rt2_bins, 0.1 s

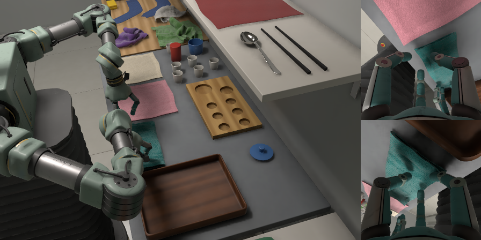R 388 -78 32, 17 30 -94, -99 3 -17, 44, tips 0 -30 147, 26 14 146, -26 15 146. L 380 116 78, 4 0 -100, 100 0 4, 45, tips 0 31 146, 26 -15 146, -26 -15 147. Base. Camera 374 -932 899, 16 74 -65, 96 -26 -6

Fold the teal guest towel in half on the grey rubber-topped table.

0 127 127 128 128 128 128 176 128 128 128 128 128 128 128 128 128 128 128 128 128 128 128 175 128 128 128 128 128 128 128 128 128 128 128 128
